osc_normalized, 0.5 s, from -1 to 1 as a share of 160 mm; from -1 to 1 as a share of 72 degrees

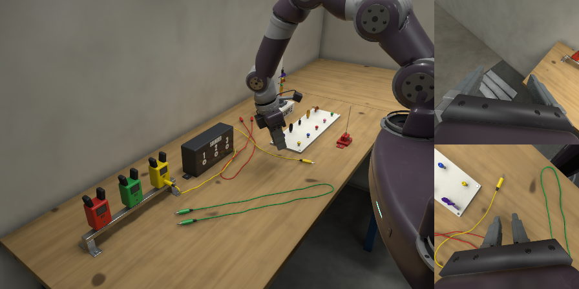R 358 -375 91, -30 -11 -95, -44 90 3, 24. L 301 421 232, 82 21 -53, 25 -97 0, 94. Base. Camera 288 582 622, 24 -84 -49, -97 -26 -2

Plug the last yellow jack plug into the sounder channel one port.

[-0.297, -0.283, -0.147, -0.019, 0.007, -0.442, 0.48, -0.002, -0.003, 0.002, 0.000, 0.000, 0.000, -1.00, 0.000, 0.000, 0.000]
